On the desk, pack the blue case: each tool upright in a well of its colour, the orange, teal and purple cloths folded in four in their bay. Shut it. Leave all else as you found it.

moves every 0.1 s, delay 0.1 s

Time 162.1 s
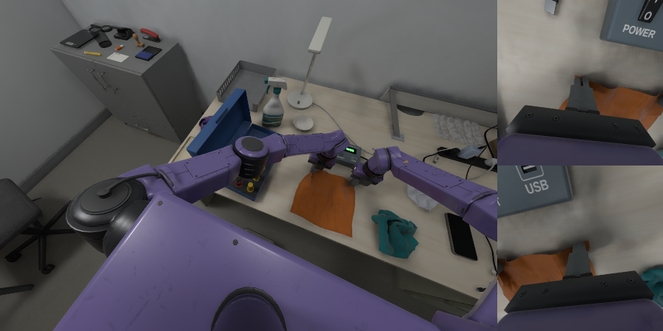C563 R617676318501600500592500460000e622577247 L577676335500600500592500460002e502597306 E525562

R500501500
R500499500500500501508
R500495500
R500491500500500500512
R498488500
R497488499500500500516
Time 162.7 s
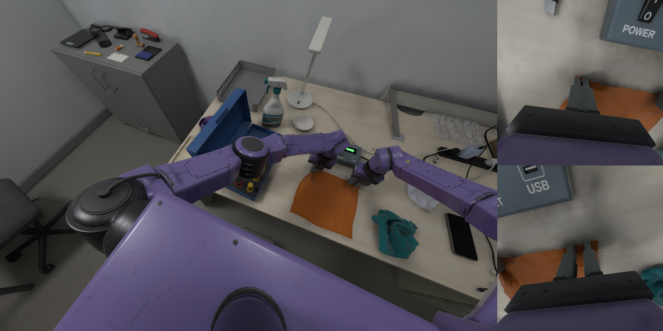C563 R617675318500600500592500460018e623576247 L577676335500600500592500460002e502597306 E525562

R495492499
R494497499
R495501499
hold
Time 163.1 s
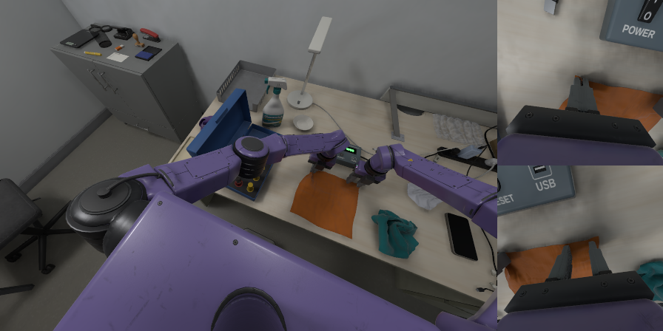C563 R616672318500600500592500460034e623574246 L577676335500600500592500460002e502597306 E525562

R499502500
hold
hold
hold
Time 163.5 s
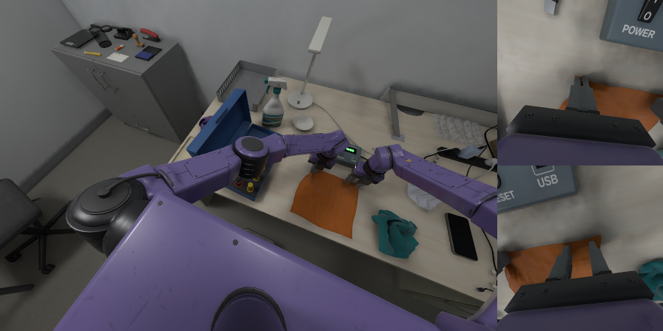C563 R615672318500600500592500460034e623574246 L577676335500600500592500460002e502597306 E525562

R501501500
R503502499
R505504496
R507505494
R507507494
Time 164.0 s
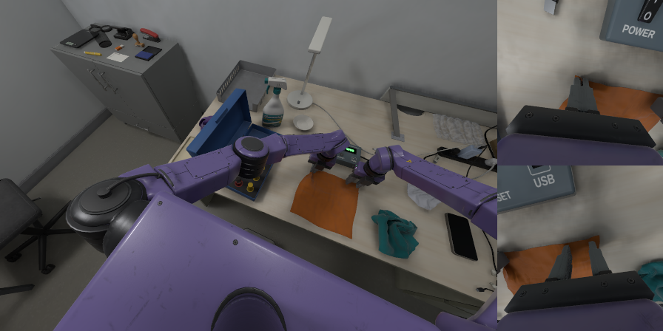C563 R616673317500600500592500460034e623575246 L577676335500600500592500460002e502597306 E525562

R506508496
R504509498
R502508500
R500506500
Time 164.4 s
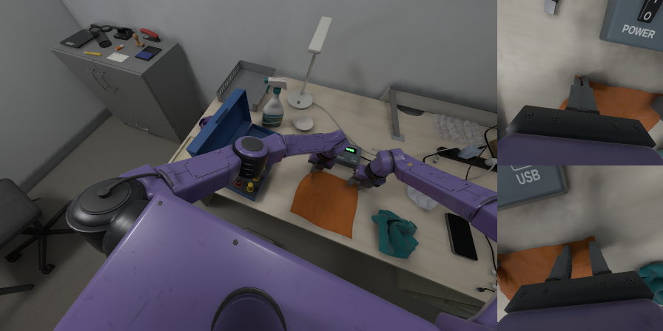C563 R618676316500600500592500460034e624576245 L577676335500600500592500460002e502597306 E525562

R500504500
hold
hold
R500503500499500500495
hold
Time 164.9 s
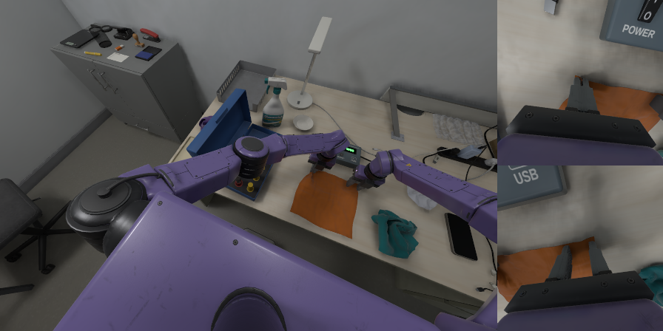C563 R618676316500600501592500460034e624576245 L577676335500600500592500460002e502597306 E525562

hold
hold
R500503500500500500495
hold
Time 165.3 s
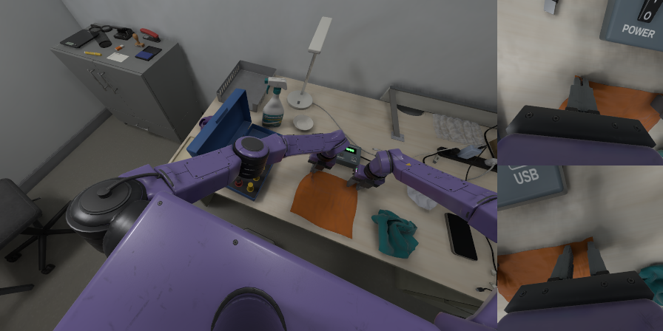C563 R618676316500600500592500460029e624576246 L577676335500600500592500460002e502597306 E525562

R500503500500500500495
R499503500
R499503500500500500495
hold
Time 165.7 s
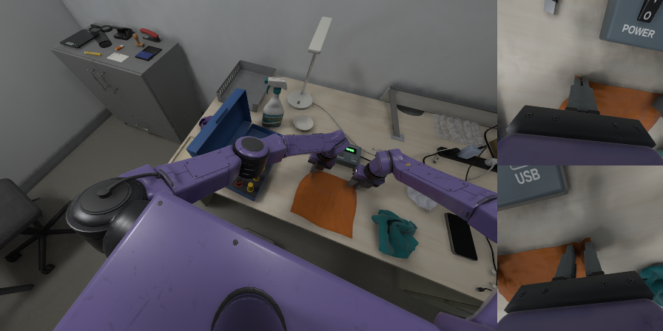C563 R617676316500600500592500460020e624576245 L577676335500600500592500460002e502597306 E525562

R499503500499500500495
R498503500
R498503500499500501497
hold
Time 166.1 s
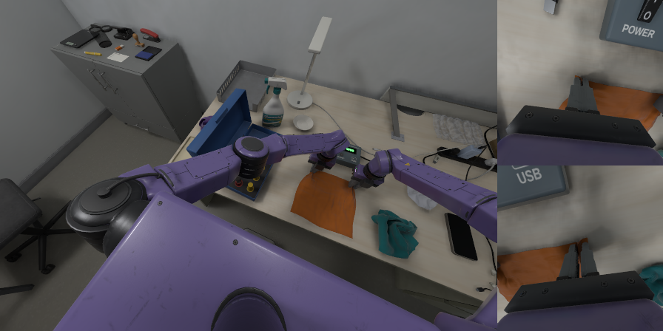C563 R617676316501600500592500460010e623576246 L577676335500600500592500460002e502597306 E525562

R499503500500500500495
R499503500500500500500
R499503500
R498503501
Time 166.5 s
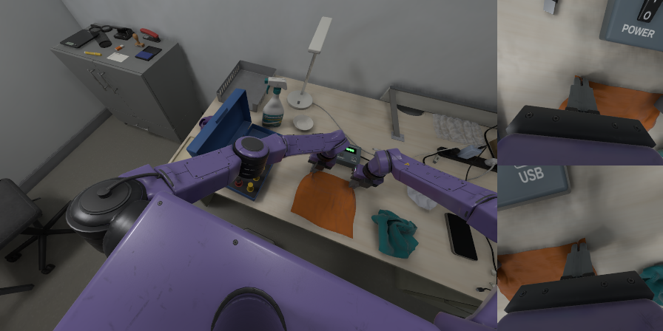C563 R617676316500600500592500460002e623576246 L577676335500600500592500460002e502597306 E525562

hold
hold
hold
hold
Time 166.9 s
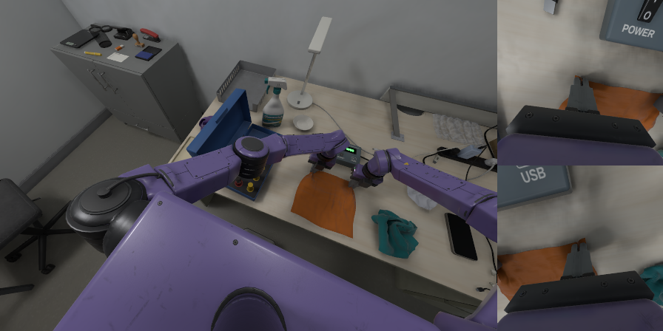C563 R616676317500600500592500460002e623576246 L577676335500600500592500460002e502597306 E525562

L500501500
R499501499 L500500500
R498496497 L499495498
R498490495 L498489496
R496482492 L496481492
R495475489501500499500 L494476488501500499500
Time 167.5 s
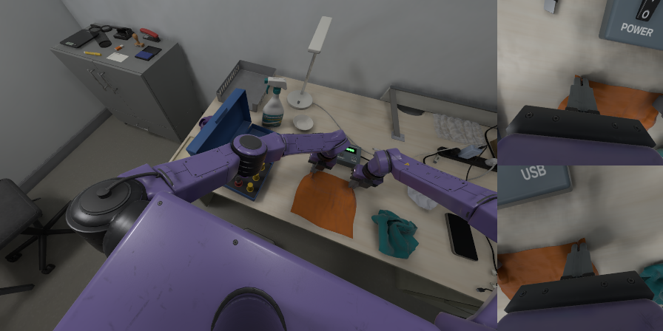C563 R615675315500600500592500460002e623575245 L576675334500600500592500460002e500597308 E525562

R493473485502500499500 L493473484502500499500
R493473483503500499500 L491473481503500499500
R492474481504500499500 L491474479504500499500
R491475480505500498500 L490476478504500498500
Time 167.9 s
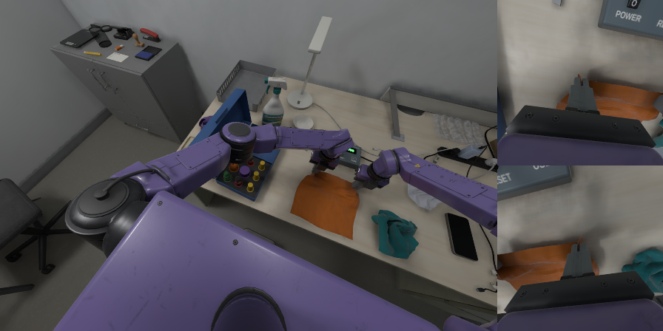C563 R614667311501600502592500460002e626570239 L575667330501600503592500460002e493594317 E525562

R491477478505500498500 L489478476505500498500
R490480477506500498500 L488480475505500498500e483495513
R489483475506500497500 L488483473506500498500
R489487474506500497500 L488486472507500497500
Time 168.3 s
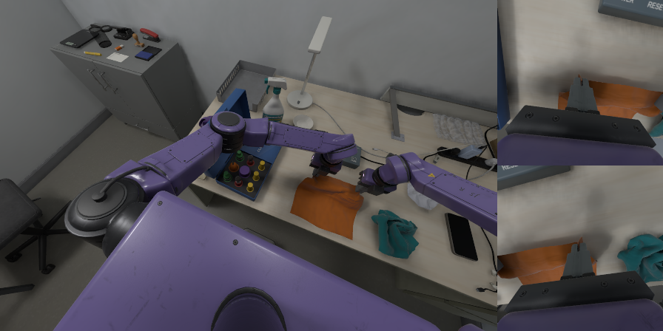C563 R611659305503600508592500460002e629566228 L571659323504600508592500460002e486591323 E525562

R488490473507500497500 L488490471507500497500
R488493473507500497500 L487493470507500497500
R488497473508500497500 L487497470508500497500
R488501473508500496500 L487501471508500497500
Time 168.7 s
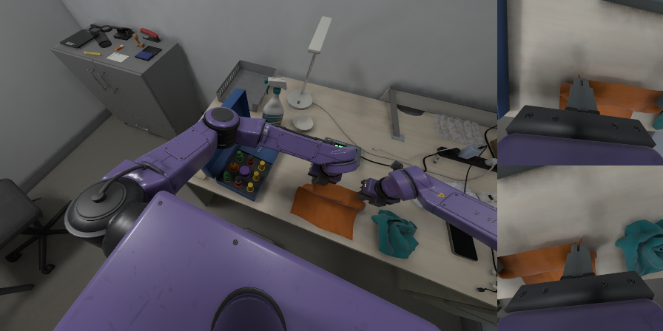C563 R607656296507598516592500460002e631566216 L567656313507598516592500460002e483590325 E525562

R488505473509500496500 L487505471509500497500
R488509473509500496500 L488508471509500496500
R488512474509500497500 L488512472509500496500
R489515475508500497500 L488515473508500497500
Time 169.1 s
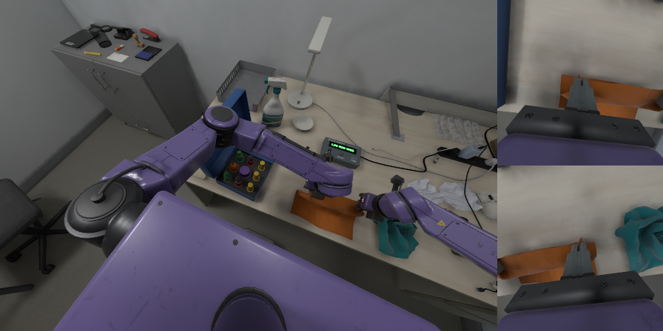C563 R603657287511596526592500460002e631570205 L563656304511596526592500460002e482590326 E525562

R490517477508500497500 L489518475507500497500
R491518479507500497500 L490519477507500497500
R492518483506500497500 L492518480506500497500
R493515486505500498500 L493515485505500498500
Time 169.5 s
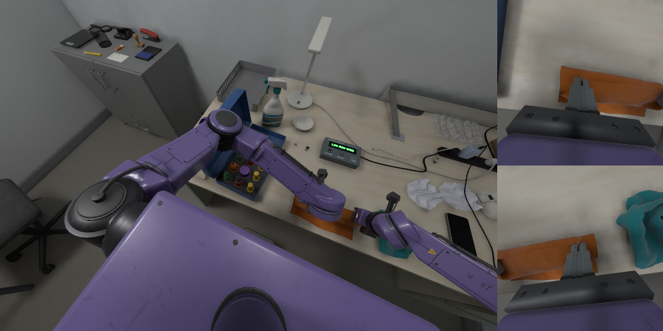C563 R600662280515593534592500461002e630574195 L560662296515593534592500460002e484592324 E525562

R495510491 L495510490
R497506494502500499500 L497506494502500499500
L499503497501500500500
hold
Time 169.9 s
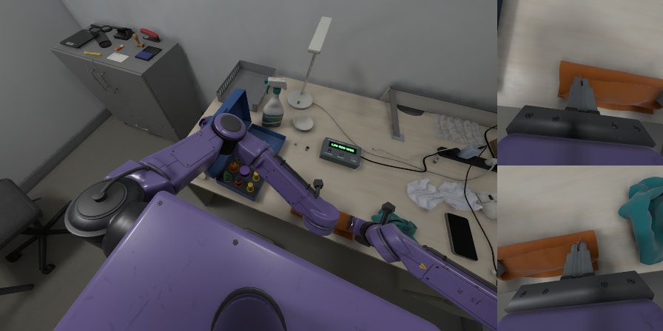C563 R598666276516591538592500461002e629576193 L558666292517591538592500460002e486594322 E525562

L500500500
R500500500
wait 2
R501499501 L500499502
R501497503501500500500 L501497503501500500500
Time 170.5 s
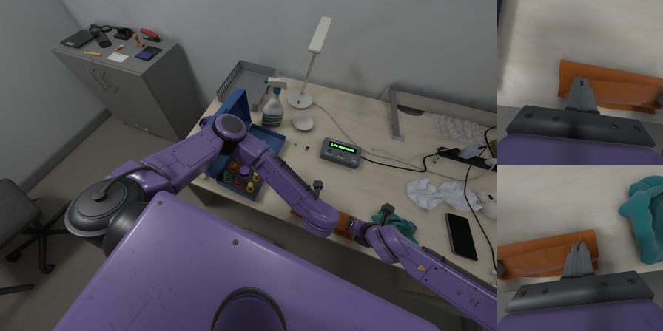C563 R598666276517591539592500461002e629576192 L558666291517591539592500460002e487594322 E525562

R503492508502500500500 L503492508502500499500
R505487513503500499500 L506486513
R507483517503500499500 L507482517503500498500
R508481520503500498500 L508480520504500498500
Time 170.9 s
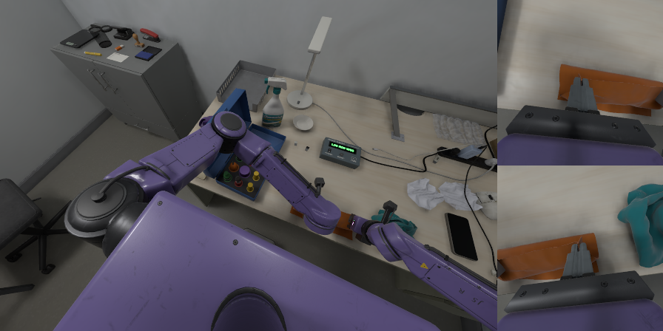C563 R599664278517590541592500461002e629576192 L559663294517590540592500460002e486592323 E525562

R509479521504500498500 L508478521504500498500
R509479521504500498500 L509478522504500499500
R510479522505500498500 L509478522504500499500
R510480523505500498500 L510479523505500498500
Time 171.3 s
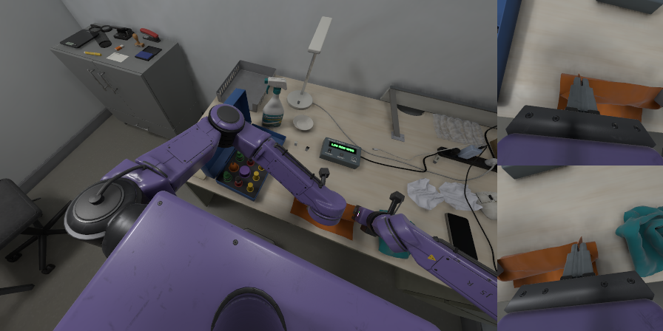C563 R602657285519588544592500461002e629575194 L562656301519588544592500460002e486588324 E525562

R510481524506500498500 L510480524506500497500
R510483525506500497500 L510483525506500497500
R509487522507500497500 L509487522507500497500
R507492517507500497500 L507492517507500497500
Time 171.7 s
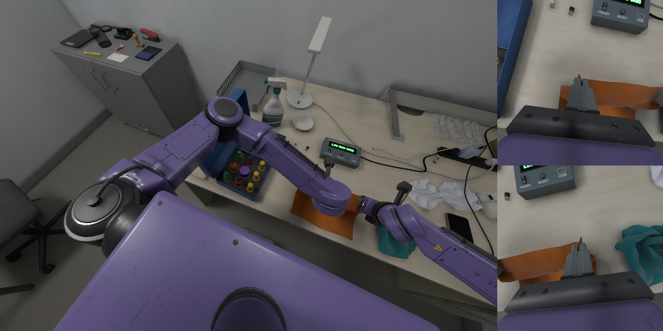C563 R606651293521584549592500461002e630573196 L565650309522584549592500460002e485583326 E525562

R503501507507500497500 L503502507508500497500
R499511497507500497500 L499511498507500497500
R496519490 L496519490505500498500
R494522486504500499500 L494523486503500498500
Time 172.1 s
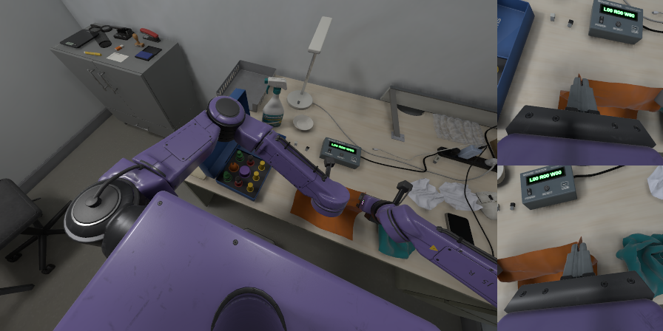C563 R607652295524579556592500460002e630573198 L566651311524579556592500460002e486582325 E525562

R493523484503500499500 L493525484502500499500
R492523484 L493525484502500499500
R493523485 L493524484
R494521486501500500500 L494522486
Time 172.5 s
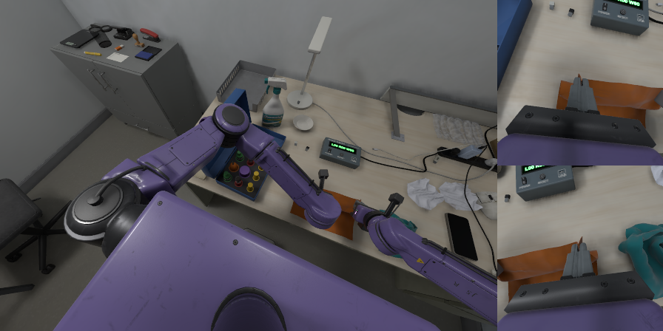C563 R604659290525577558592500460002e630575196 L564659306525577558592500460002e488586323 E525562

R495516489 L495517490501500500500
R496510493 L497511493
R498505497
hold
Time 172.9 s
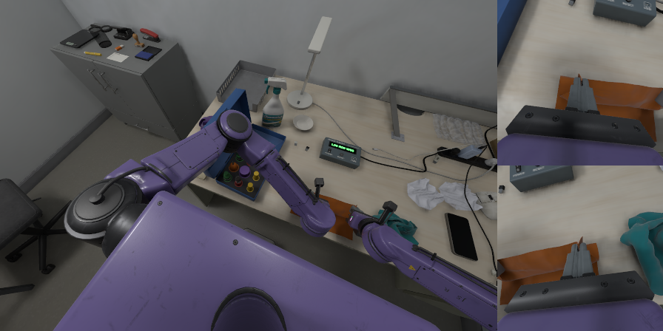C563 R603664287525577559592500461002e630576197 L563664303525577559592500460002e490589321 E525562

hold
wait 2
L500498501
L501496503
L502494505
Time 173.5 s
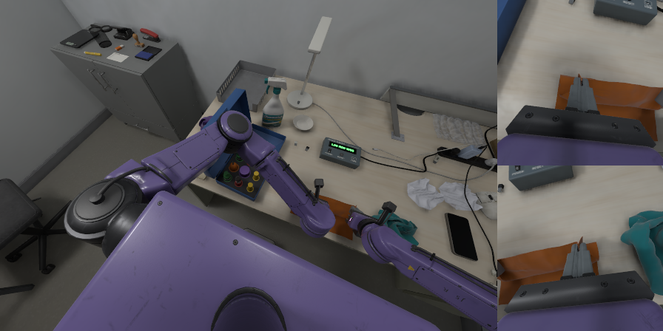C563 R603665287525577559592500461002e630576197 L563665302525577559592500460002e490590321 E525562

L503494507
L503495507
L502499506
L502503505
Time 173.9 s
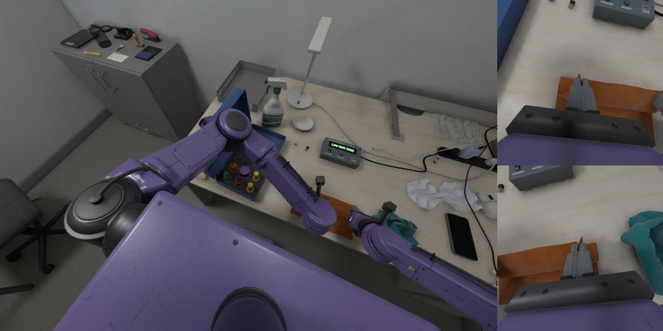C563 R603665287525577559592500461002e630576197 L563663304525577559592500460002e490589321 E525562

L501505504
L501505503
hold
hold
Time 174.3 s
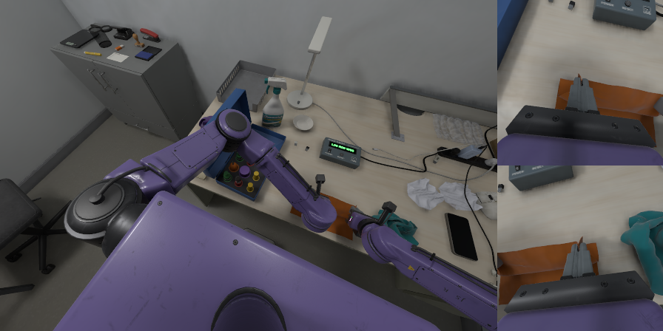C563 R603665287525577559592500461002e630576197 L564664306525577559592500461002e489589321 E525562

hold
hold
R500500500500500499520 L500500500500500500520
hold
hold
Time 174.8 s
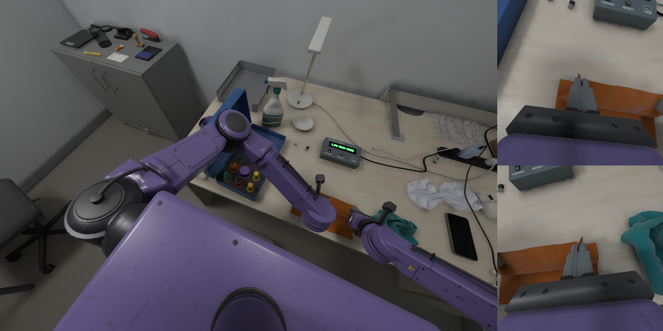C563 R603665287525577559592500460004e630576197 L564664306525577559592500461002e489590321 E525562

hold
hold
hold
hold
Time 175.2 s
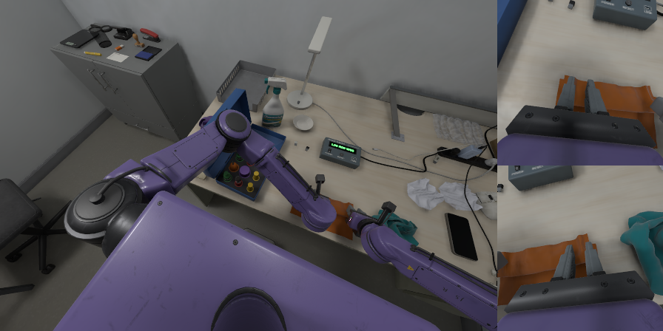C563 R603665287526577559592500460022e630576198 L564664306525577559592500461022e489590321 E525562

hold
R499499498 L499498498
R498497496499500501500 L498497496499500500500
R496492491497500502500 L496493490497500501500
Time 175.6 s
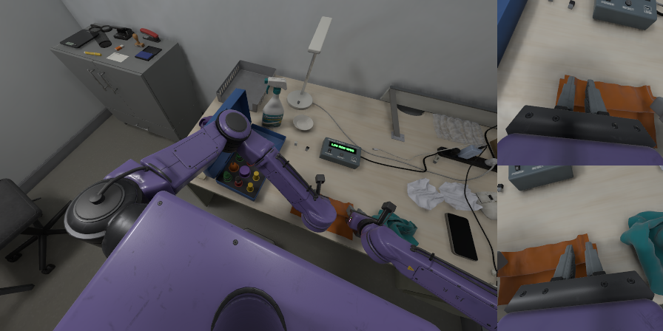C563 R603665286526577559592500460022e630576198 L564664306525577559592500461022e489590321 E525562

R495487486495500502500 L493489484495500502500
R497482483492500503500 L494483481492500503500
R501479483490500504500 L495480480490500504500
R507477486488500505500 L500477483488500506500
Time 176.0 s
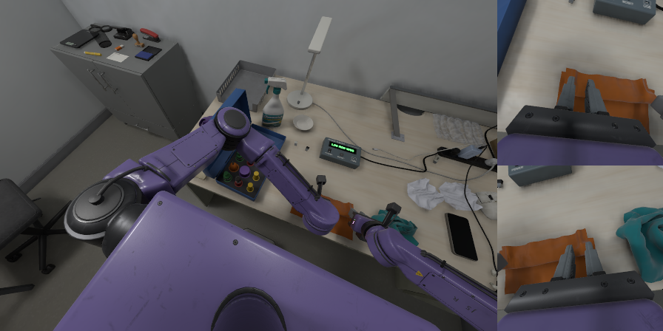C563 R602660282524581554592499460022e628577191 L562660301524581554592499460022e489588322 E525562

R512476489487500506500 L502476486486500506500
R514475491486500506500 L505475488486500506500
R513477492487500506500 L505477490487500506500
R509482494490500505500 L504482492490500504500
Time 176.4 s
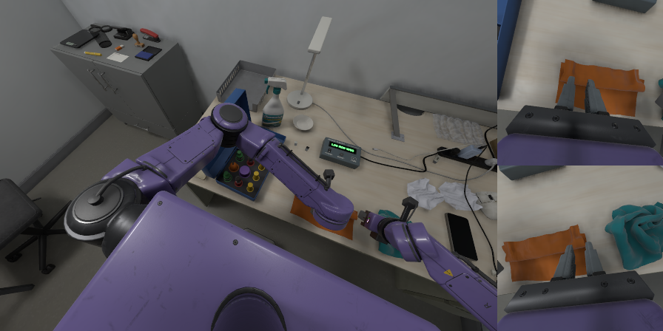C563 R606653278519589541592500460022e624579181 L563652296518589541592500461022e488586323 E525562

R506488496493500503500 L502489494493500503500
hold
L500498499
hold
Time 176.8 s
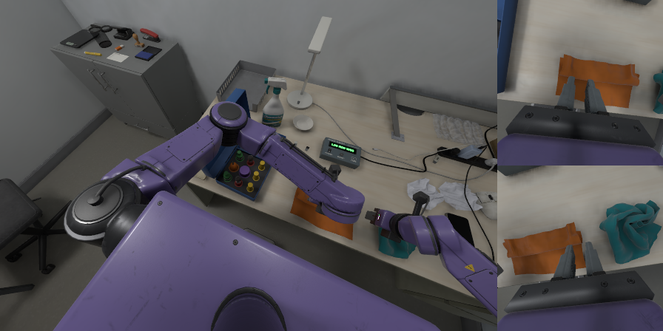C563 R608649277515593535592500460022e624579180 L564649294515593534592500461022e488585324 E525562

hold
R500501500 L500500501
R500502502499500501500 L500501502499500500500
R500505507496500502500 L500505507496500502500
R500508513493500503503 L499508512493500503503
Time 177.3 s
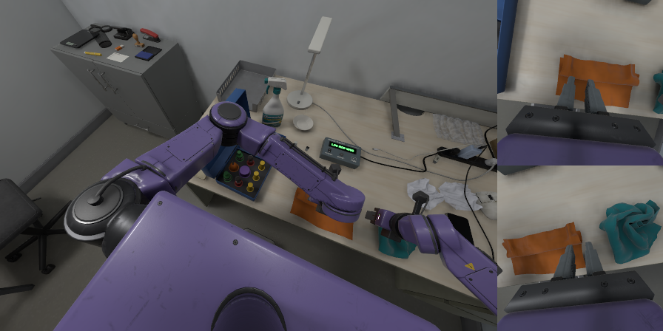C563 R608649277515593534592500460022e624579181 L564649295515593534592500461022e488585324 E525562

R499512521489500505500 L499513520489500504500
R500516528486500506500e518477565 L499516525486500505503
R499518532484500507500e514479572 L498519529484500507500
R499519534484500507500 L498519530483500507500
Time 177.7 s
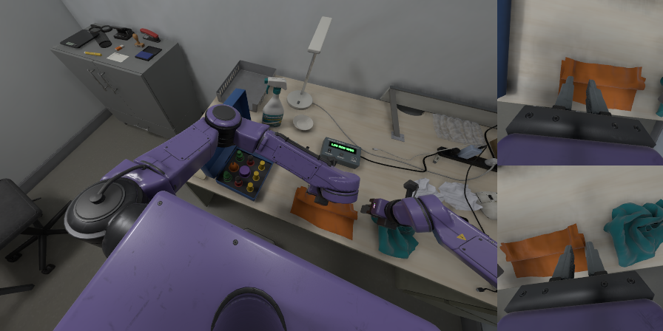C563 R608653284510597522592500460025e629572195 L564653301510597522592500461026e484588325 E525562

R498519532485500507500 L499520528484500507500
R498520529486500506503 L499521525486500506500
R498521522490500505500 L499523519489500504500
R498522515493500503500 L499523513493500503500
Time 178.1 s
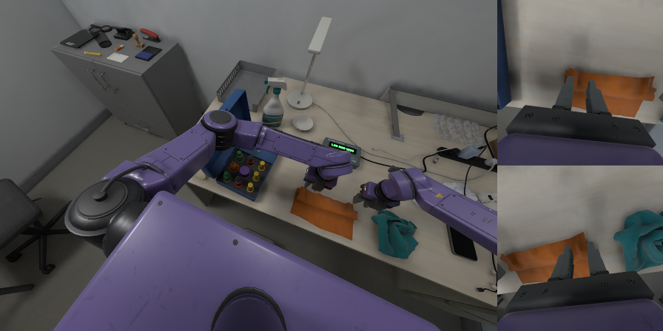C563 R608660294502600504592500460028e631569218 L563660310502600505592500461026e481593325 E525562

R499521508 L499522506496500501500
R500518503 L500518502
R500512501 L500512500
R500507500 L500507500
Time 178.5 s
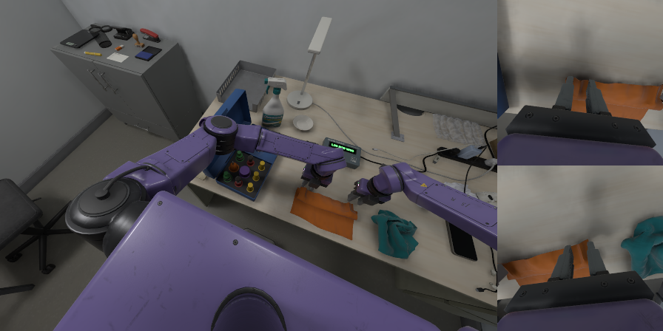C563 R608667297500600500592500460028e630570227 L563667312500600500592500461026e481597324 E525562

R500503500
hold
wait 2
R500501500 L500500500
R500503500 L500502500
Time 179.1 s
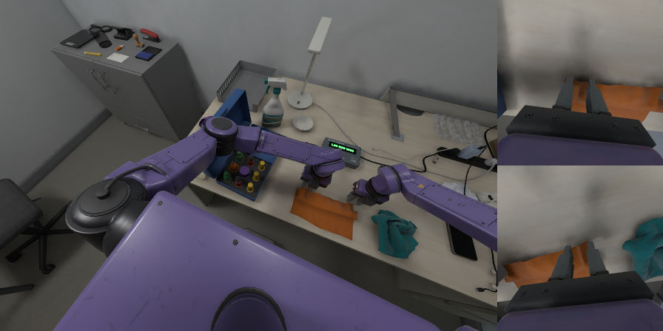C563 R608668297500600500592500460028e630571228 L563668312500600500592500461026e481598324 E525562

R499507499 L500505500
R499510499 L500508499
R499514499 L500510499
R499515499 L500511499
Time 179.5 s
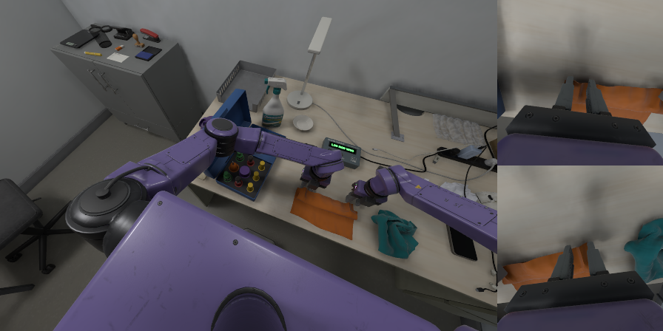C563 R607670297500600500592500460028e630572228 L563670312500600500592500461026e481598323 E525562

R499516499 L500511499
R499515499 L500511498
R499511499 L500508498
R499507500 L500505499
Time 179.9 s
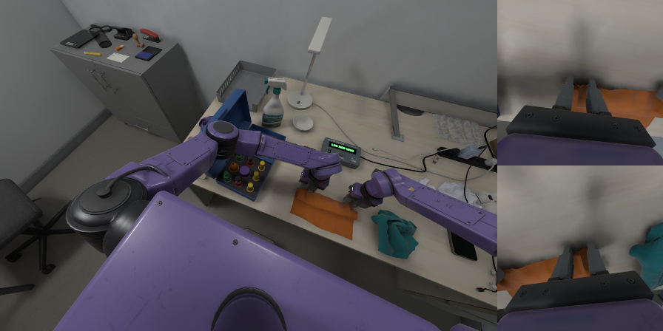C563 R607676296500600500592500460028e629574230 L563673312500600500592500461026e482600322 E525562

hold
L500502500
hold
hold
hold
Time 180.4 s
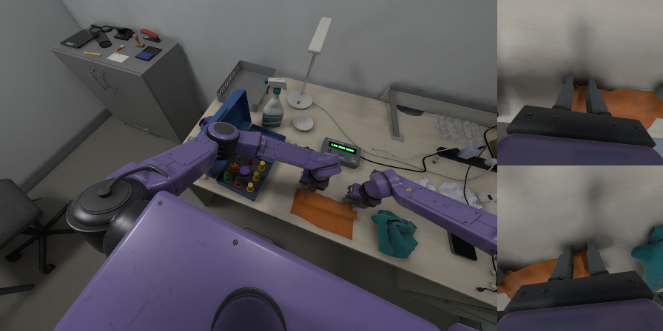C563 R607677297500600500592500460028e629575231 L563674312500600500592500461026e482601322 E525562

R500501500500500500494 L500501500500500500496
hold
hold
hold
hold
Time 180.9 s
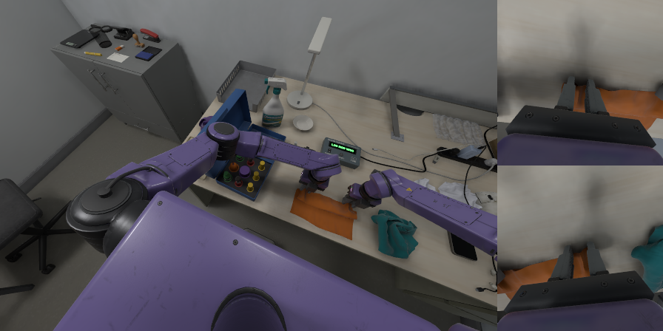C563 R607677297500600500592500460028e629575231 L563674311500600500592500461022e482601322 E525562

hold
hold
hold
R500501500500500500494 L500500501500500500494
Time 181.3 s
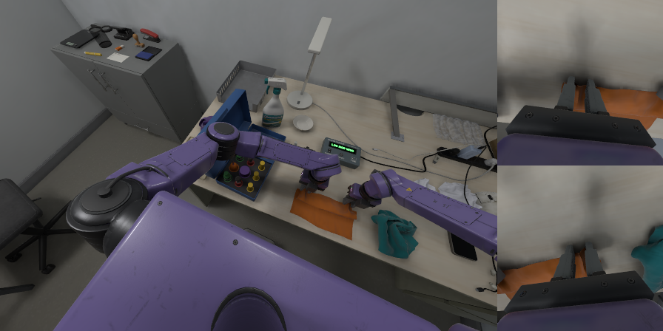C563 R607676297500600500592500460022e629575231 L563674311500600500592500461022e482601322 E525562

hold
hold
hold
R500501499500500500495 L500500500500500500495
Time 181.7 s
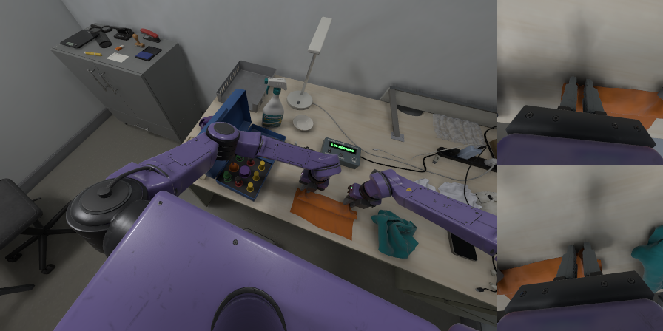C563 R607677297500600500592500460016e629575231 L563674312500600500592500461016e482601322 E525562

hold
R501501499500500500497 L500500500500500500497
hold
R500501500500500500497 L499500500500500500497
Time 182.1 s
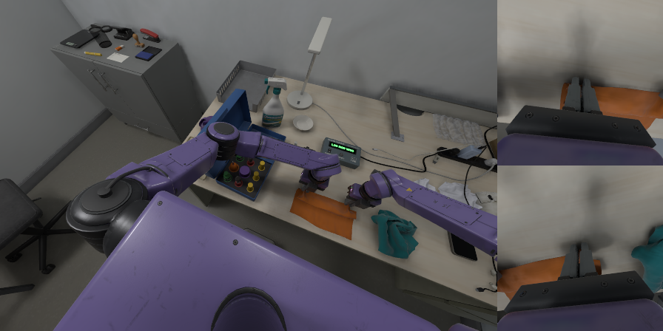C563 R607677296500600500592500460008e629575230 L563674311500600500592500461008e482601322 E525562

hold
L498501501
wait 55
R502500499 L498499501
R501497499 L499497500
R500491498 L500492499
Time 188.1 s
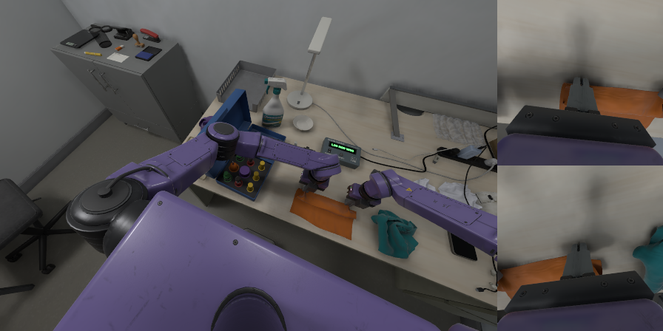C563 R606676297500600500592501460003e629575230 L564674311501600500592499461003e482601322 E525562

R498484497 L500487497501500501500
R496480494501500499500 L499483495502500500500
R494479491503500498500 L497483492504500499500
R494479487504500498500 L496484490505500499500
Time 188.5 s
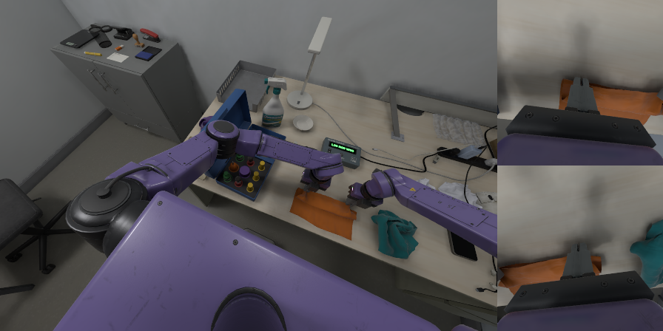C563 R606673296500600501592500460003e630573228 L564671310501600500592499461003e482599323 E525562

R493481485506500497500 L495485488506501498500
R493484482507500497500 L494487486507500498500e496497504
R492487481507500497500 L493490484507500497500e495498504
R491490480508500497500 L493492483508500497500
